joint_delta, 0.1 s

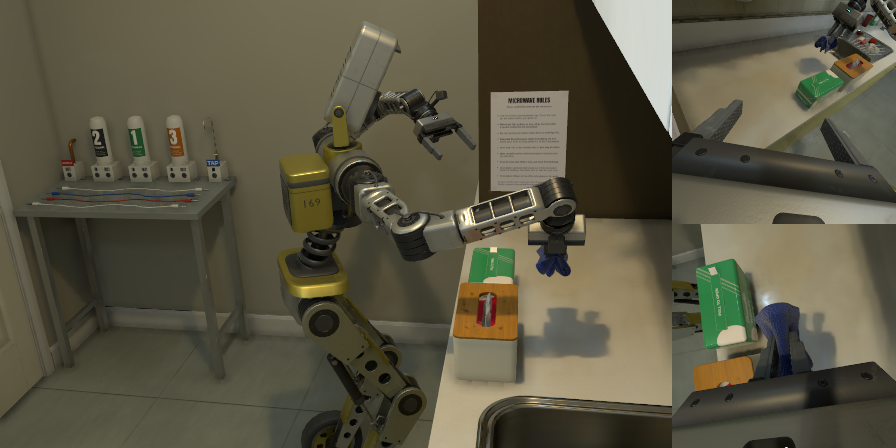R joints 89 90 -70 70 -64 102 -76, 373 -534 172, 24 48 -84, 90 -43 2, 16. L joints 100 52 -74 133 -88 45 21, 352 -1 260, 30 -81 -50, -94 -35 0, 110. Torso joints 361. Base. Camera -343 -1866 881, 17 91 -38, 97 -21 -8

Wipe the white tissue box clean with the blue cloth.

R492536509637537441584493
